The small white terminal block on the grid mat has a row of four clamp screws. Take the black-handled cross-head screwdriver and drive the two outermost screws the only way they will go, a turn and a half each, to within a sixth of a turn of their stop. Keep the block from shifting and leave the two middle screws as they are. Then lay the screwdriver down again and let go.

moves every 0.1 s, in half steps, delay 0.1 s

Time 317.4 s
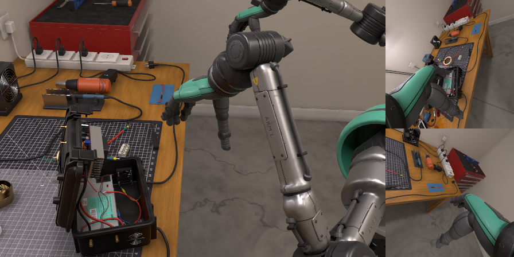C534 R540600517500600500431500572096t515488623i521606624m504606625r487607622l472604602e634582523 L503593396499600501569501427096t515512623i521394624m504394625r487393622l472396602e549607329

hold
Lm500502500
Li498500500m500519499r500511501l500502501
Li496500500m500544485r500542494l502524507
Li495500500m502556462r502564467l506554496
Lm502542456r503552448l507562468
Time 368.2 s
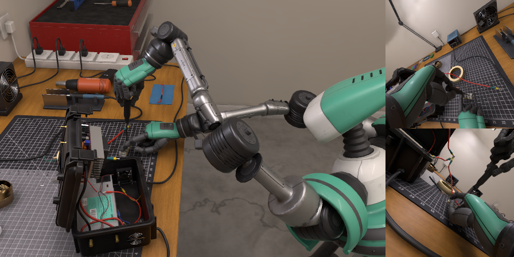C534 R466669471449586497414449494000t533578594i529613620m505540564r490537559l478537555e590647506 L456625474490600499595509530002t515464624i515438625m507455563r490457556l478458551e521614412

L500510500
Ri499493503 L499510498
L499506498
hold
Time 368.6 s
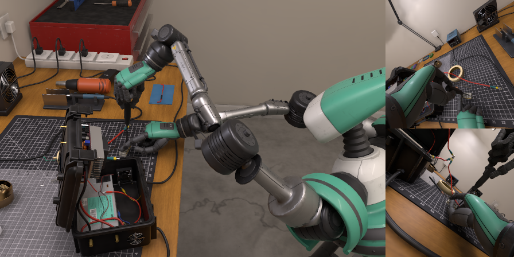C534 R466669471449586496414449494000t533578594i529612621m505540564r490537559l478537555e590646506 L457627474490600499595509530002t515464624i515438625m507455563r490457556l478458551e520614411

Ri499493503
Ri500493503
hold
Ri500492502
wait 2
Ri499494502 L498504501498522501500
L500504500494562500500
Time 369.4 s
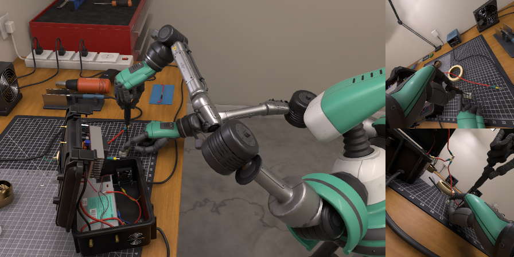C534 R466669471448586496415448494000t533578594i529610621m505540564r490537559l478537555e590647506 L457627474490600499595510529002t515464624i515438625m507455563r490457556l478458551e520615410

L499504498490592502500
L499504498491604504500
Ri499493502 L500504500491606504500
L500504500490606502500
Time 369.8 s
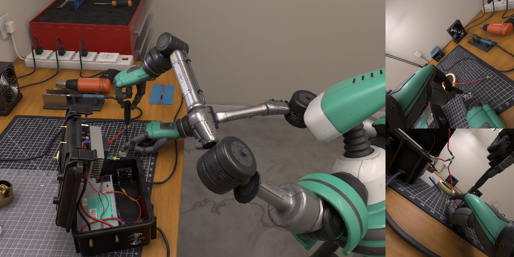C534 R466669470449586496415448494000t533578594i529610621m505540564r490537559l478537555e590647506 L457627474487599499594512468002t515464624i515438625m507455563r490457556l478458551e516620395

L500504500490606502500
L499502498491606504500
L497502497491606504500
L497504497491606504500
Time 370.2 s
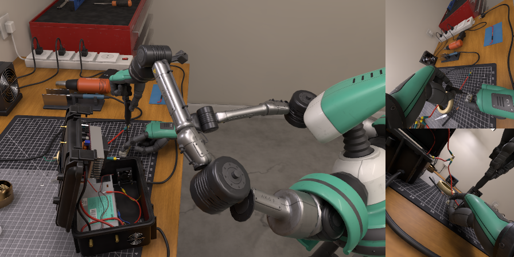C534 R466669470449586496415448494000t533578594i529610621m505540564r490537559l478537555e590647506 L457627474485599501547508412002t515464624i515438625m507455563r490457556l478458551e513625393

L498504501494584502500
Ri500493503 L498504501498546501500
hold
hold
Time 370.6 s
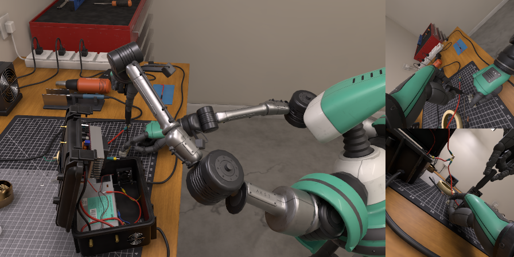C534 R466669470449586496415448494000t533578594i529610621m505540564r490537559l478537555e590646506 L457627474484599505502505400002t515464624i515438625m507455563r490457556l478458551e512626400

hold
hold
L498492501502486499500
L498484501502468499500
Ri499493502 L499486498506442498500
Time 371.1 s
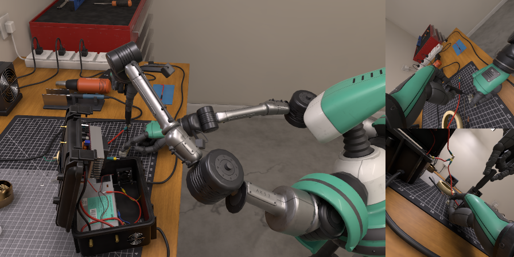C534 R466669470448586496415448494000t533578594i529610622m505540564r490537559l478537555e590646506 L457627474484599504508506400002t515464624i515438625m507455563r490457556l478458551e513625399

L500494500507420497500
L500498500509408496500
L499498503510406498500
L499500503510406498500
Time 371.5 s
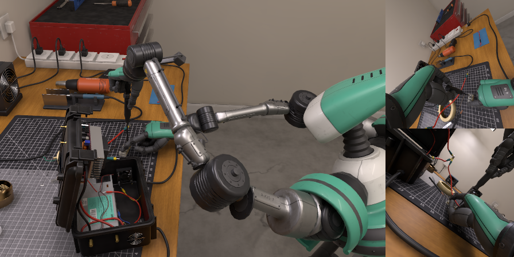C534 R466669470448586496415448494000t533578594i529610621m505540564r490537559l478537555e590646506 L457625474485599501559510420002t515464624i515438625m507455563r490457556l478458551e516622392

L498500501509406496500
L498498501509404496500e516468543
L496498502509404496500t503480492i503518494
L496500502509404496500
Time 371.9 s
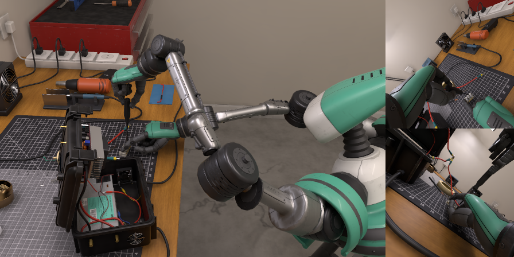C534 R466669470448586496415448494000t533578594i529610621m505540564r490537559l478537555e590646506 L457625474488599499596512475002t515464624i515438625m507455563r490457556l478458551e519615399

L498500501507412497500
L501500502504442498500
L501500502502476499500
hold
